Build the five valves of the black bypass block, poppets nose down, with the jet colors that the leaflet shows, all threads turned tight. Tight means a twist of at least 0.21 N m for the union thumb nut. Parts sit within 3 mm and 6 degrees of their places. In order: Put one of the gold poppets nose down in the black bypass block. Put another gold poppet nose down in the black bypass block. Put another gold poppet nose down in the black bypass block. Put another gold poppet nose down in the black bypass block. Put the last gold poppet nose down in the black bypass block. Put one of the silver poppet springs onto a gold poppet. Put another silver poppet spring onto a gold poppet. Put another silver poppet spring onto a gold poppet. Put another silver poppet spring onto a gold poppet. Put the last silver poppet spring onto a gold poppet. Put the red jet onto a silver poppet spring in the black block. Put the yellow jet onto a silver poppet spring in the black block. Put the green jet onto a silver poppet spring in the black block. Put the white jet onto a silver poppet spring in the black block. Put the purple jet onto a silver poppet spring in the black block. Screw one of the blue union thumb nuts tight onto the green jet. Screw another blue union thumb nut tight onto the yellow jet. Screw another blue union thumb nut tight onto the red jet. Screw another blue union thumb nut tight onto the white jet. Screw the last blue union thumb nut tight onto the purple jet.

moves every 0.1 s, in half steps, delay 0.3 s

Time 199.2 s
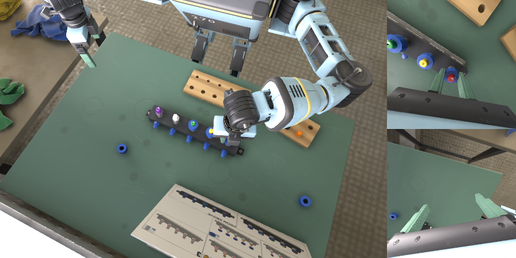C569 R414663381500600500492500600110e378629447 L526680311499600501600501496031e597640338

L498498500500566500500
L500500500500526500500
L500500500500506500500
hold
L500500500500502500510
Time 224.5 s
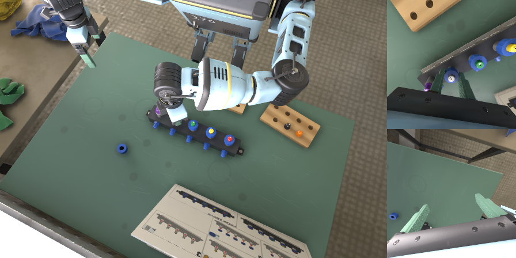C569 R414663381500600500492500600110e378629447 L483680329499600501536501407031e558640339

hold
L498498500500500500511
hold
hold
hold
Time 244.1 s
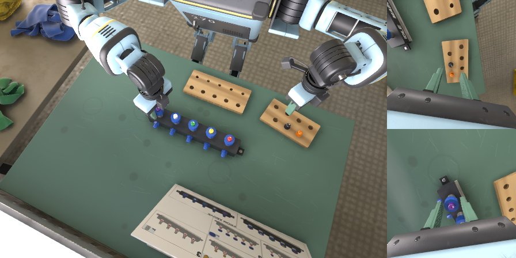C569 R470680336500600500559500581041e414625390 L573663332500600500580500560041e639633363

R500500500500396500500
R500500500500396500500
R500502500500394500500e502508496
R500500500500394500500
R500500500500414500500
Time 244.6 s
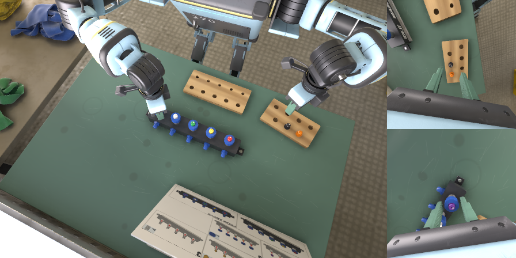C569 R469680336500600500457501590041e413628390 L573663332500600500580500560041e639633363

R500500500500456500500
R500500500500488500500
hold
R500500500500500500480
hold
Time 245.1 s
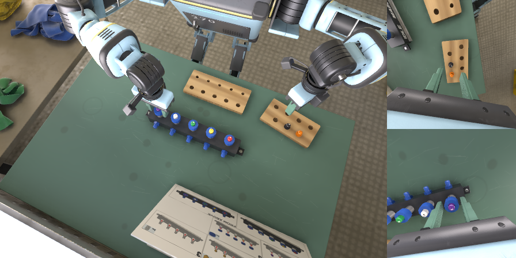C569 R469680336501600500409501542041e413630389 L573663332500600500580500560041e639633363

hold
hold
R502500500500522500500
R502500500500564500500
R502500500500596500500e504484502
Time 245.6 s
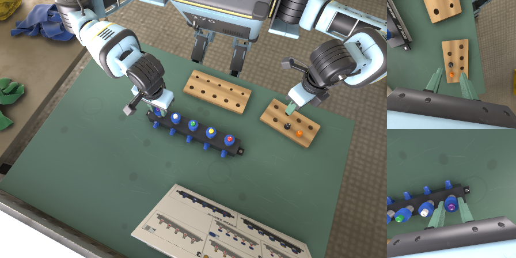C569 R469680336501600500409501542030e413630389 L573663332500600500580500560041e639633363

R502500500500608500500
R502500500500610500500
R502500500500608500500
R502500500500608500500e506482501
R502500500500610500500
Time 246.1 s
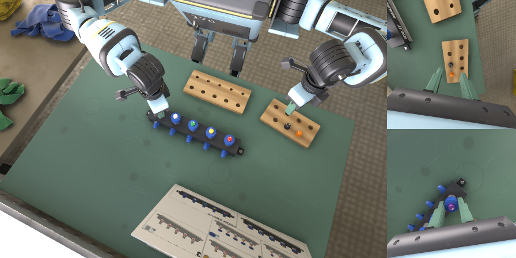C569 R469680336500600500459500591030e413628390 L573663332500600500580500560041e639633363

R502500500500610500500
R502500500500608500500
R502500500500608500500e504480506
R502500500500610500500
R502500500500610500500
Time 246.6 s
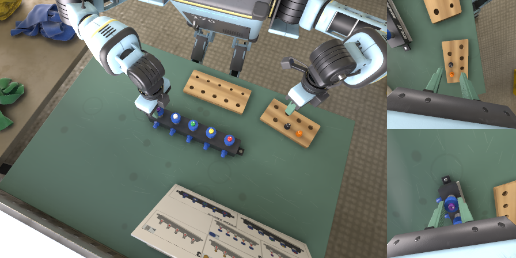C569 R469680336500600500556500583030e414624390 L573663332500600500580500560041e639633363

R502500498500610498500
R502500498500610500500e510478503
R502500498500610500500
R502500498500610498500
R500500498500608498500
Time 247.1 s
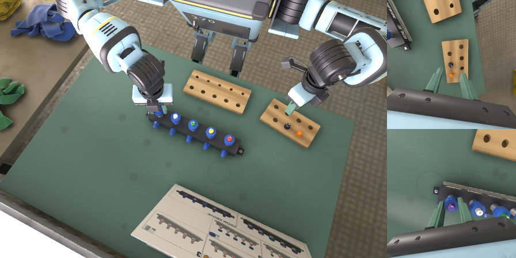C569 R469681336500600500600500495030e416620391 L573663332500600500580500560041e639633363

R500500498500608500500e511474507
R500500498500610500500
R502500498500610500500
R500500498500610500500
R500500500500610500500
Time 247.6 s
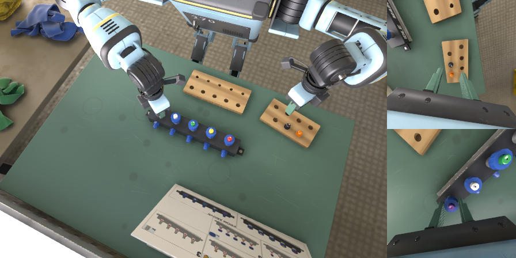C569 R469681336500600500557500418030e418614393 L573663332500600500580500560041e639633363

R500500500500608500500e519470508
R500500500500588500500
R500500500500546500500
R500498500500514500500
hold
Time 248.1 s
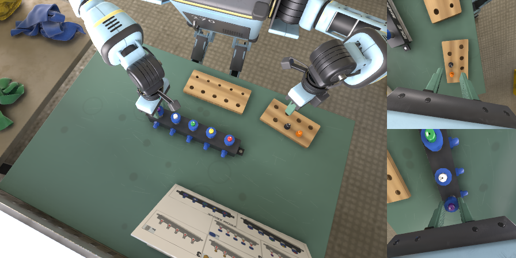C569 R469681336500600500452500412030e422607394 L573663332500600500580500560041e639633363

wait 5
R502496500500500500511
hold
hold
hold
R498502500500480500500
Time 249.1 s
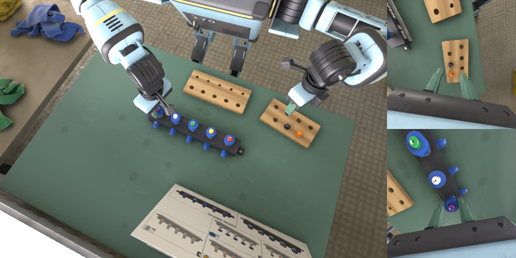C569 R469681336500600500442500419031e423605395 L573663332500600500580500560041e639633363

R498502500500438500500
R500502500500408500500
R500500500500398500500
R500500500500396500500
R500500500498394500500
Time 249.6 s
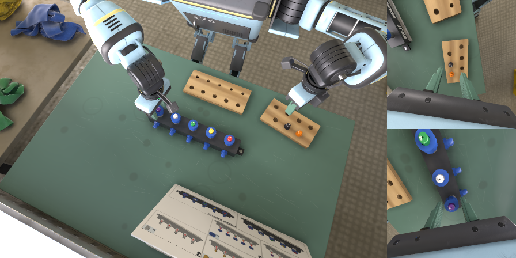C569 R470680336500600500460500408041e422607395 L573663332500600500580500560041e639633363

R500502500498394500500e490520495
R500502500500396502500
R500500500500396500500
R500500500500396500500
R500500500500396500500e494516497
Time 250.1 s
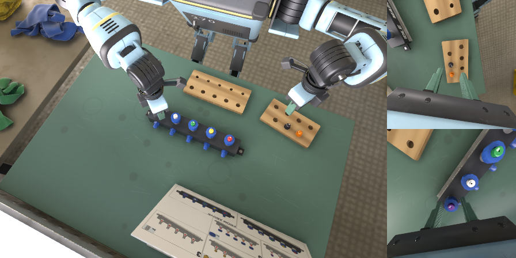C569 R470680336501600500553499415041e418613393 L573663332500600500580500560041e639633363

R500500500500394500500
R500500500500394500500
R500502500500396500500
R500502500500396500500e494514499
R500500500500394500500
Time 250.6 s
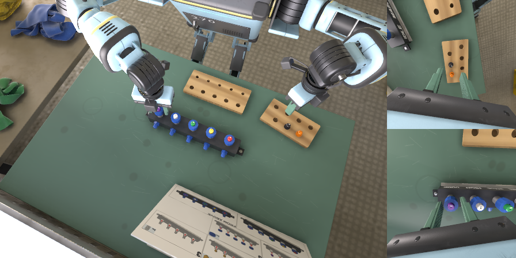C569 R470680336500600500600500497041e416619392 L573663332500600500580500560041e639633363

R500500500500396500500
R500500500500396500500
R500500500500394500500e498510498
R500500500500396500500
R500500500500396500500
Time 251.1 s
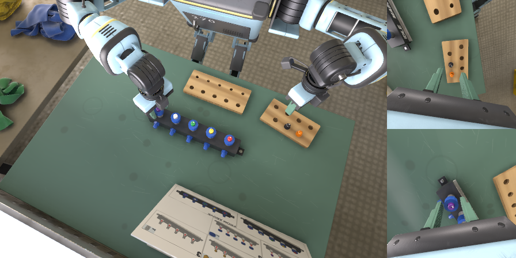C569 R470680336500600500558500581041e414624390 L573663332500600500580500560041e639633363

R500500500500394500500
R500500500500394500500
R500500500500394500500e500506498
R500502500500414500500
R500500500500458500500
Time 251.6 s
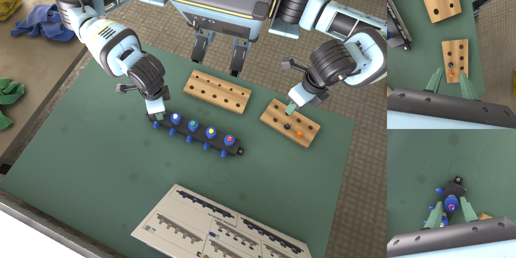C569 R470680336500600500465500594041e414628390 L573663332500600500580500560041e639633363

R500500502500488500500
hold
R500500500500500500480
hold
hold
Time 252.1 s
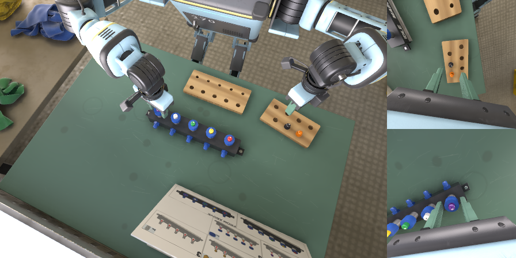C569 R470680336500600500419500558041e413629389 L573663332500600500580500560041e639633363

hold
R500500500500520500500
R500500500500562500500
R500500500500594500500
R500500500500602500500
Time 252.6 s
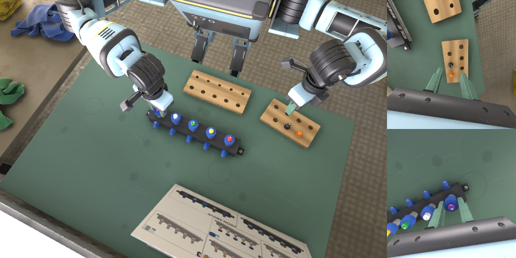C569 R470680336500600500418501558030e413629389 L573663332500600500580500560041e639633363

R500500500500604500500e502484504
R500500500500604500500
R500500500500606500500
R500500500500604500500e501484506
R500500500500604500500
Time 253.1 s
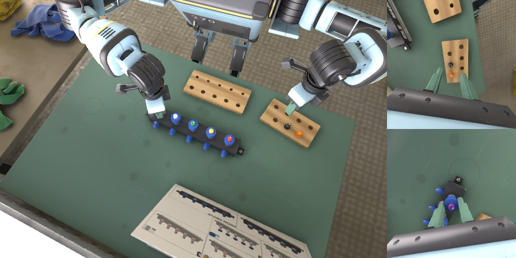C569 R470680336500600500483500599030e414627390 L573663332500600500580500560041e639633363

R500500500500604500500
R500500500500606500500e506480503
R500500502500606500500
R500500502500606500500
R500500502500604500500
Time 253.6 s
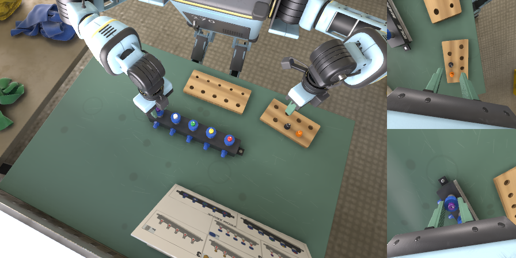C569 R470681336500600500565500576030e415623391 L573663332500600500580500560041e639633363

R502500502500604500500
R502500502500604500500e509474507
R502500502500604500500
R502500502500604500500
R502500502500604500500
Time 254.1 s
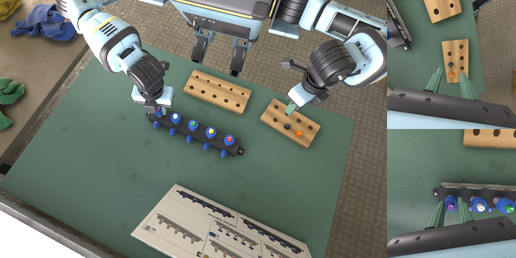C569 R469681336500600500598500478030e416619392 L573663332500600500580500560041e639633363

R502500502500606500500
R502500500500606500500
R502500500500604500500e515474507
R502500500500604500500
R502500500500604500500
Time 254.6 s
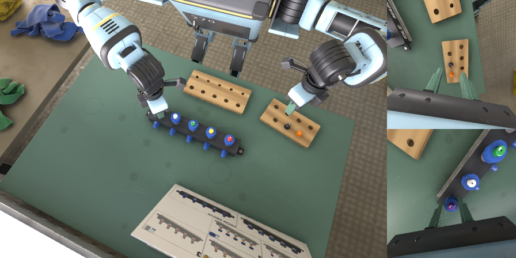C569 R469681336500600500537500407030e418613393 L573663332500600500580500560041e639633363

R502498500500584500500
R502498500500544500500
hold
hold
R502498500500498500511
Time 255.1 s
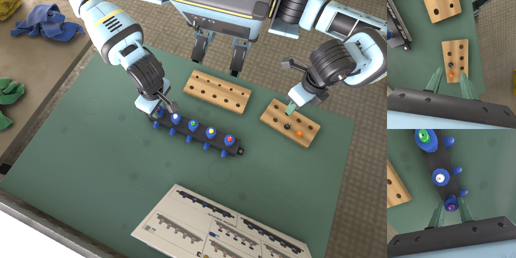C569 R469681336500600500448500415030e422607394 L573663332500600500580500560041e639633363

hold
hold
R500500500500500500500
R500500500500496500500
R500500500500460500500
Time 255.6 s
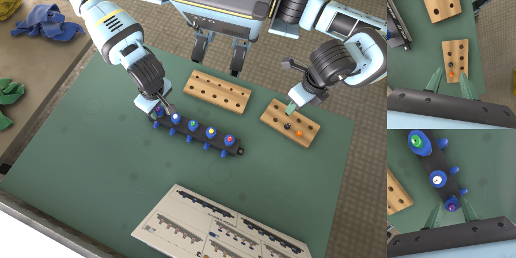C569 R470681336500600500444500417041e423606394 L573663332500600500580500560041e639633363

R500500500500420500500
R500502500500400500500e486520495
R500502498500396500500
R500500500500396500500
R498500500500396500500
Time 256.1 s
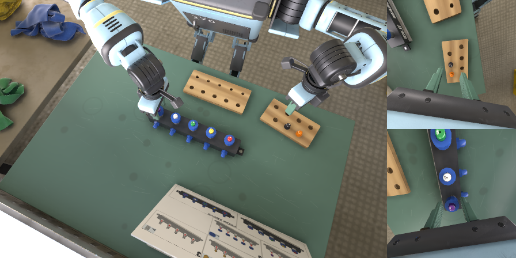C569 R470681336500600500480500402041e421608394 L573663332500600500580500560041e639633363

R498500500500394500500
R500502500500394500500e492518497
R500500500500394500500
R500500500500396500500
R500500500500396500500
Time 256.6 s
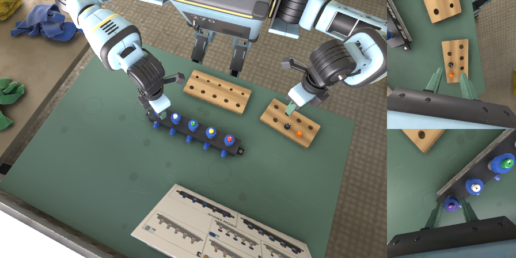C569 R470681336500600500570500429041e417615392 L573663332500600500580500560041e639633363

R500502500500394500500
R502500500500394500500e494514499
R500500500500396500500
R500500500500396500500
R500502500500394500500
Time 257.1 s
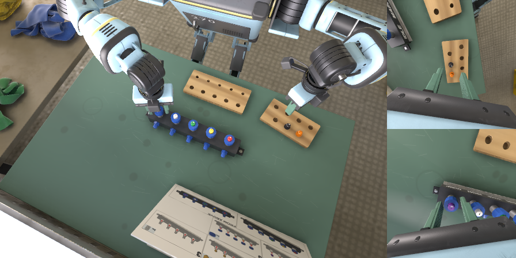C569 R470681336500600500598500519041e415620391 L573663332500600500580500560041e639633363

R500500500500394500500e496512498
R500500500500396500500
R500500500500394500500
R500500500500394500500
R500500500500396500500e498510498
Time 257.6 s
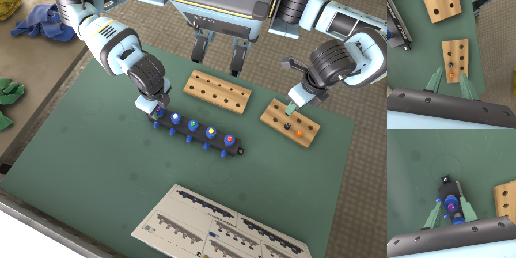C569 R470681336500600500539500592041e414625390 L573663332500600500580500560041e639633363

R500500500500394500500
R500500500500396500500
R500502500500400500500
R500500500500434500500
hold
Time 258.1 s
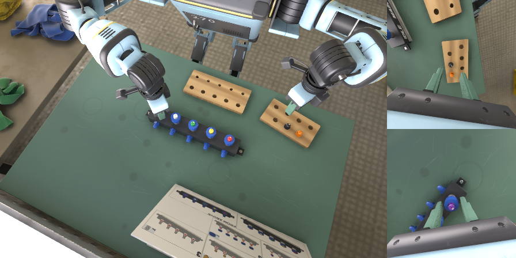C569 R470681336500600500445501584041e413628390 L573663332500600500580500560041e639633363

hold
R500500500500500500480
hold
hold
hold
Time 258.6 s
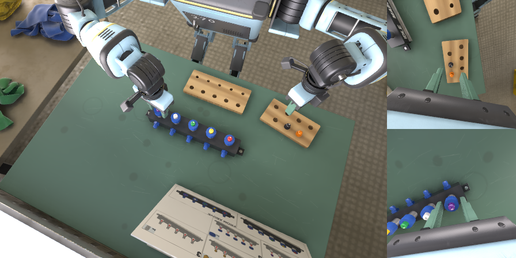C569 R470681336501600500417501556041e413631389 L573663332500600500580500560041e639633363

R500500500500506500500
R500500500500540500500e502488502
R500500500500580500500
R500500500500602500500
R500500500500604500500
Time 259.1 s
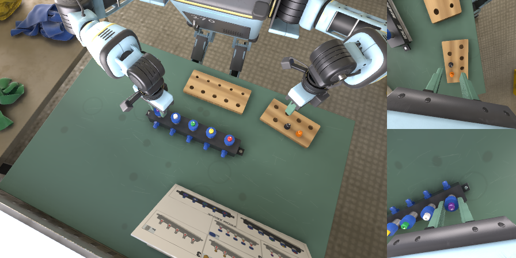C569 R470681336501600500420501560030e413631389 L573663332500600500580500560041e639633363

R500500500500606500500e502484504
R500500500500606500500
R500500500500606500500
R500500500500604500500
R500500500500604500500e504482504
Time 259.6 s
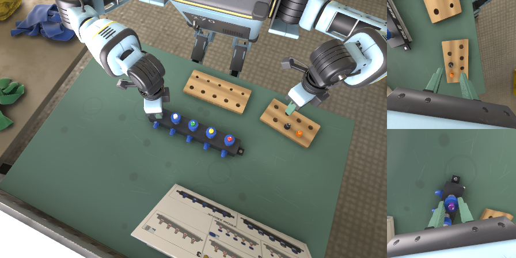C569 R470681336500600500491500600030e414627390 L573663332500600500580500560041e639633363

R500500500500606500500
R500500500500606500500
R500500500500604500500e504480506
R500500502500604500500
R500500502500606500500
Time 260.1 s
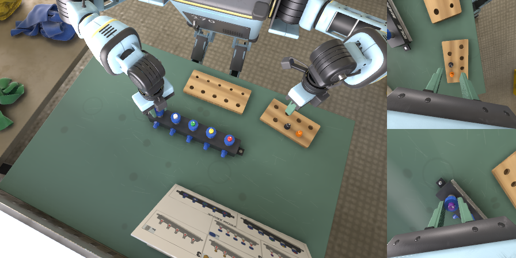C569 R470681336500600500578500562030e415623391 L573663332500600500580500560041e639633363

R502500502500606500500
R502500502500604500500e508478505
R502500502500604500500
R502500502500606500500
R502500500500604500500
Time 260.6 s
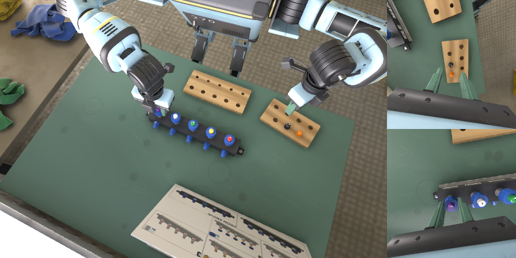C569 R469681336500600500592500460030e416618392 L573663332500600500580500560041e639633363

R502500500500604500500e514474505
R502500500500606500500
R502500500500602500500
R502500500500568500500
R500500500500528500500
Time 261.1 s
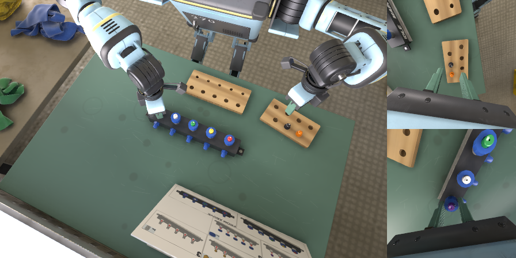C569 R469681336500600500519500402030e419612393 L573663332500600500580500560041e639633363

hold
hold
R498500500500502500510
hold
hold
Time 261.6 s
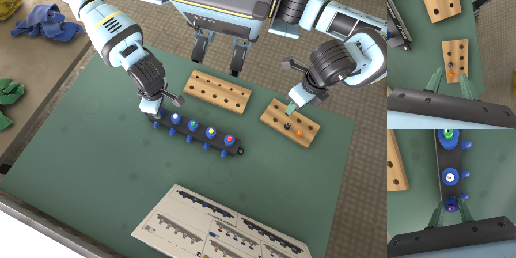C569 R470681336500600500480500402031e421609394 L573663332500600500580500560041e639633363

hold
R502496500
R502474500
R500448502500498500500
R499432516500488500500e486486519
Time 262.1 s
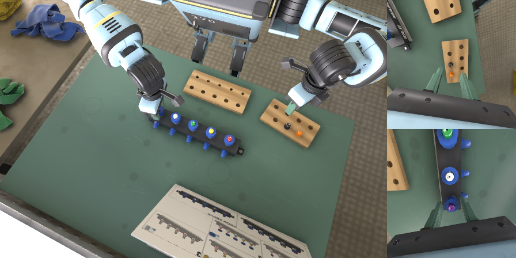C569 R469681336500600500479500402041e420609394 L573663332500600500580500560041e639633363

R499430534500474500500e470500521
R495434555500466500500e456512524
R492436569500464500500e450514528
R492446571500466500500
R495458565502466500500e468500527
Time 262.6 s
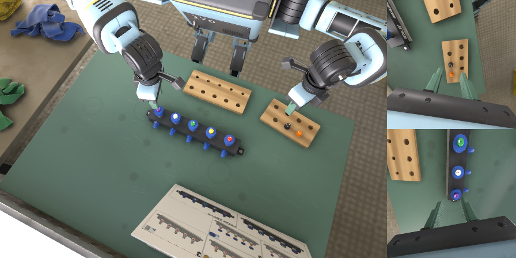C569 R469666341500600500492500400041e418607397 L573663332500600500580500560041e639633363

R498472550502464500500e475512514
R499484532502466500500e484514505
R499492516502478500500e494508501
hold
hold
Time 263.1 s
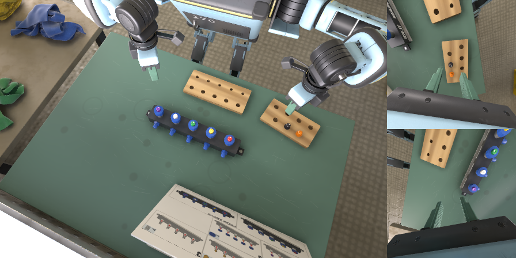C569 R468654357501600499524499403041e407609404 L573663332500600500580500560041e639633363

hold
hold
hold
R500502500
hold
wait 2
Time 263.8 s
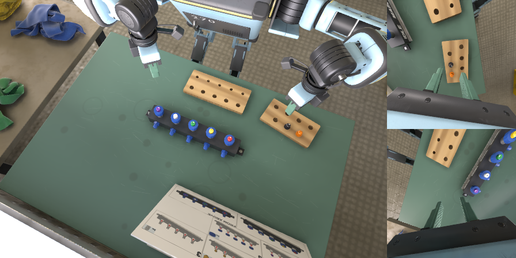C569 R468653358501600500530500405041e406610404 L573663332500600500580500560041e639633363

hold
hold
hold
hold
hold
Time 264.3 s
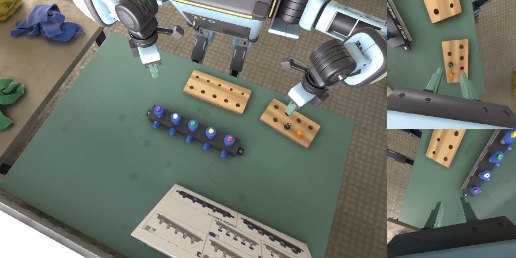C569 R468654358501600500530500405041e406610404 L573663332500600500580500560041e639633363

hold
hold
hold
hold
hold
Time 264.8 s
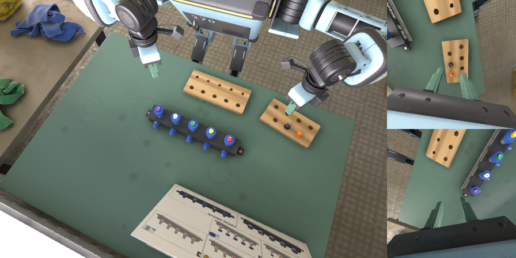C569 R468654358501600500530500405041e406610404 L573663332500600500580500560041e639633363

done
